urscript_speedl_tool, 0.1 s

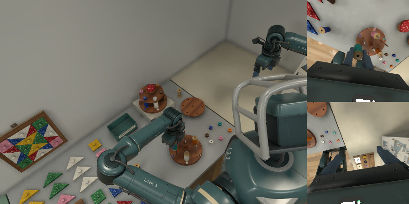R 411 785 770, 0 100 0, 77 0 64, 110. L -15 917 508, -1 100 0, 58 1 82, 25. Base. Camera 1089, -9 77 64, 99 12 0

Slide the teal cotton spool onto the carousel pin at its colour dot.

speedl(in_tool([0.000, 0.000, 0.000, 0.00, 0.00, 0.00]), a=5) # right
rq_move(0) # right
speedl(in_tool([0.060, 0.217, 0.002, 0.00, 0.00, 0.00]), a=5) # left
rq_move(209) # left
set_base([0.000, 0.000, 0.00])
